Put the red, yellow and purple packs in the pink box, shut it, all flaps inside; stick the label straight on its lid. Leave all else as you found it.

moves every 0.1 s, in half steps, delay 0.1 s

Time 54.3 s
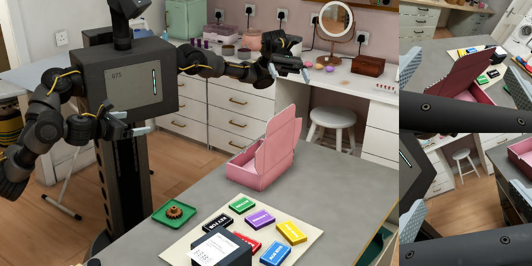C528 R450664572566525570570511430110e357689528 L580646613504518402402480492110e568682718

hold
R500496500 L500496500
R500484500e500484500 L500484500e500484500
R500468500e500468500 L500468500e500468500
R500452500e502454499 L500452500e500454500
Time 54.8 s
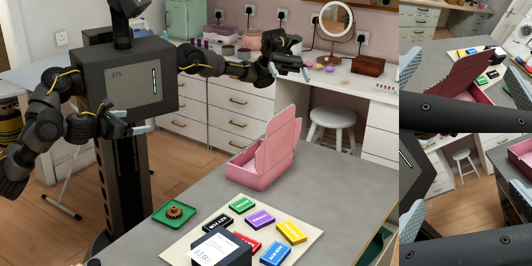C528 R450662572566525570570511430110e357688528 L580644613504518402402480492110e568680718

R498444501e502448496 L498444501e504444499
R498446501e502450496 L498446501e503448500
R500454500e502454499 L500454500e500454500
R500456500e500456500 L500456500e500456500
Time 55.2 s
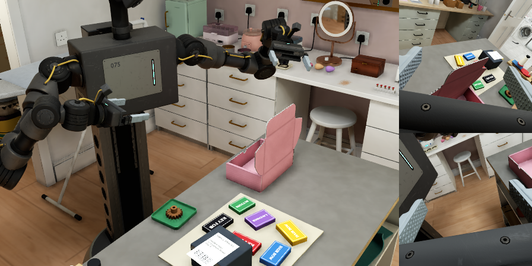C528 R450651573566525570570511430110e357678527 L580633613504518402402480492110e568670718

R500456500e500456500 L500456500e500456500
R500456500e500456500 L500456500e500456500
R500456500e500458500 L500458500e500458500
R500460500e498460501 L500460500e500460500
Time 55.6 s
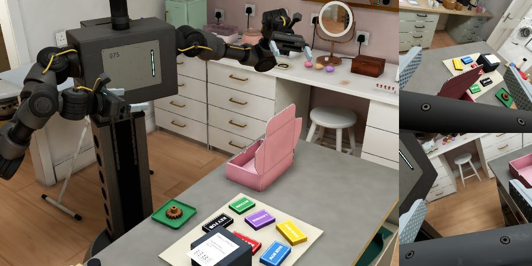C528 R450643573566525570570511430110e357669527 L580625613504518402402480492110e568661718

R500466500e497464502 L500466500e497466500
R500476500e495470506 L500476500e494474499
Re496486505
hold
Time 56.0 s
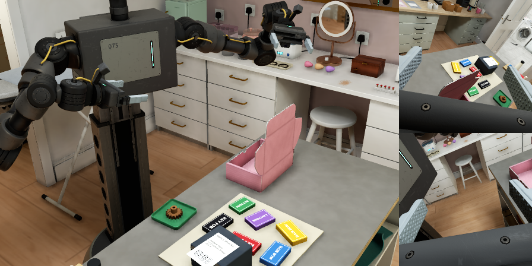C528 R450636573566525570570511430110e357662528 L580619613504518402402480492110e568654718

hold
hold
hold
hold
B501500506
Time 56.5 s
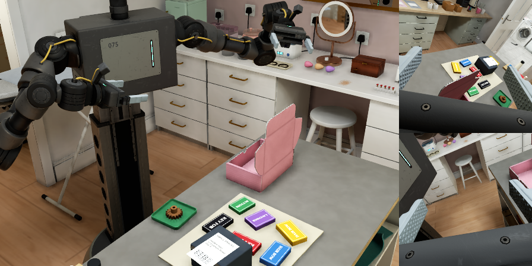C528 R450637572566525570570511430110e357661528 L580619613504518402402480492110e568654718

B502500517
R500500500 B504500532
R503500500 L502500503 B506500546
B507500558
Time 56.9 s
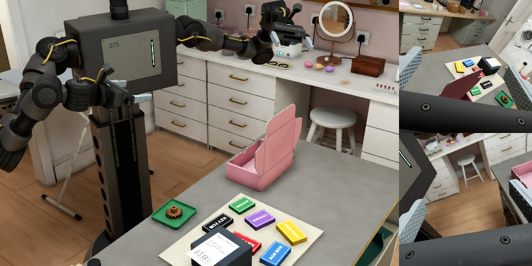C528 R454637573563525573573511433110e363661524 L582619619508518402403480488110e565654723

B508501568
R501500502 L500500503 B509501574
B510501577
R501500502 B510501575
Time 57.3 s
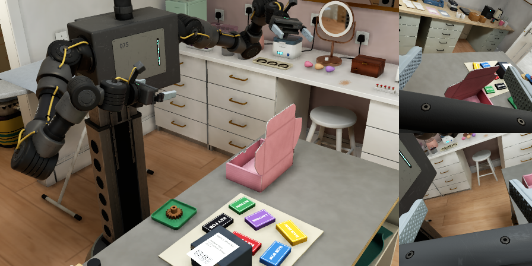C528 R472637577548525584585511448110e392661512 L589619647527518405407480470110e552654746

B509501573
B508501568
B507500558
B506500546
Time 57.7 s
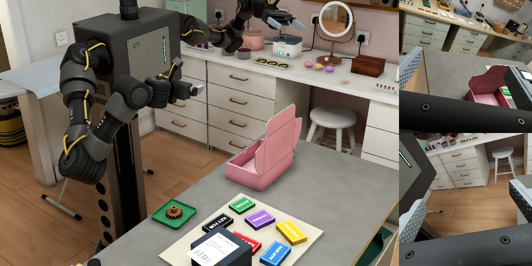C528 R491637586529525592594511467110e426661505 L590619679546518413415480451110e533655768

B505500534
R498500497 L499498496 B503500520
hold
L499498496
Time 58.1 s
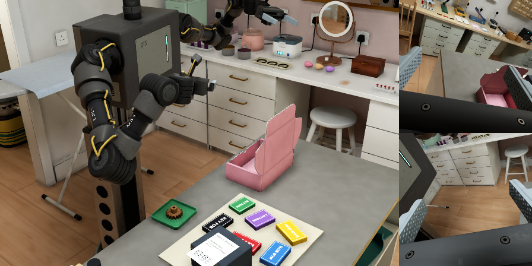C528 R499637592519525595597511477110e443661505 L588619695555518418421480442110e522654777

R496498498
hold
hold
hold
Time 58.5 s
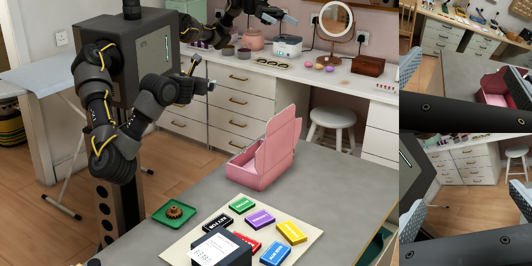C528 R498637592519525595597511477110e442661504 L587618694555518418421480442110e522654777

hold
L500500500
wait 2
R519528455485504507500 L496526455506516498500
R536558409470510513500e471426459 L492554410512532496500
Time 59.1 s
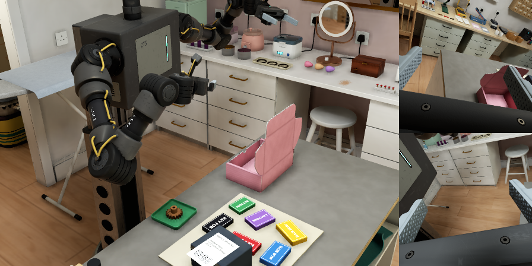C528 R498637592519525595597511477110e442661504 L588619694555518418421480442110e522654777

R546574379461512515500e459390446 L491570386515542493500
R545574378461512515500e465382454 L488568386514542492500
R540564391465512514500e479394469 L488560401512538493500
R534554409468512511500e494418482 L489552420511532494500
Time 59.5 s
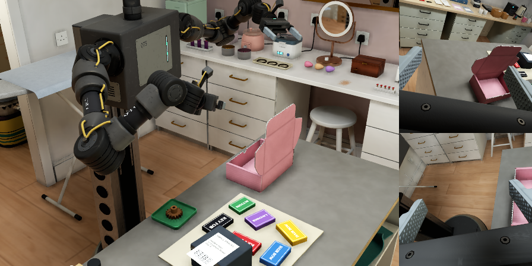C528 R506650571522547585594514468110e436643496 L586631674534524409408487462110e528649776

R530550417470510510497e503428490 L492548430511530494500e553474470
R532552413470510510500e511428494 L493550425511532494500e566516442
R536556405468510511500e519426498 L493554415511534494500e576546415
R540560397467512513497e529426505 L490560404514536495500e581548398
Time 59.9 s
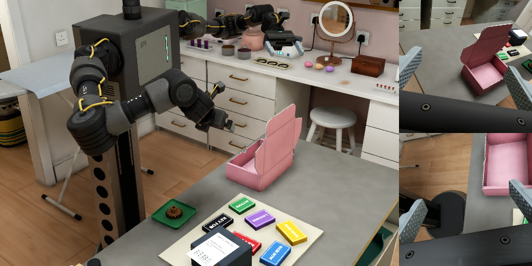C528 R513660553523565572590514459109e436628493 L584641659515530406402493482110e538644770

R542566387463512514500e541430511 L490564397515538493500
R543570379459512516500e556434518 L487568394517542492500
R544570376459512516500e567444525 L488568396515542493500
R545570375458514514500e574460531 L488570396515542493500
